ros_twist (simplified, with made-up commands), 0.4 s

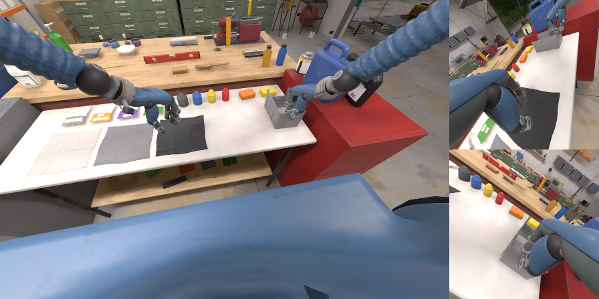R 652 -502 912, 1 0 -100, 100 5 1, 0, tips 27 62 198, 37 86 200, 8 84 199, -22 83 192. L 638 147 970, 0 0 -100, -70 71 0, 43, tips 27 -41 198, 37 -109 200, 7 -109 200, -22 -110 194. Camera 93 -17 1473, 57 -11 -81, -19 -98 0

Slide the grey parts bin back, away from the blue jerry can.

right_twist: {linear: {x: -0.015, y: 0.143, z: 0.002}, angular: {x: 0.00, y: 0.02, z: 0.22}}
right_gripper: {position: 0.000}
right_thumb: {thumb_x: 0.000, thumb_y: 0.000, thumb_z: 0.000}
right_index: {index_x: 0.000, index_y: 0.000, index_z: 0.000}
right_middle: {middle_x: 0.000, middle_y: 0.000, middle_z: 0.000}
right_ring: {ring_x: 0.000, ring_y: 0.000, ring_z: 0.000}
left_twist: {linear: {x: 0.000, y: 0.000, z: 0.000}, angular: {x: 0.00, y: 0.00, z: 0.00}}
left_gripper: {position: 0.042}
left_thumb: {thumb_x: 0.000, thumb_y: 0.000, thumb_z: 0.000}
left_index: {index_x: 0.000, index_y: 0.000, index_z: 0.000}
left_middle: {middle_x: 0.000, middle_y: 0.000, middle_z: 0.000}
left_ring: {ring_x: 0.000, ring_y: 0.000, ring_z: 0.000}
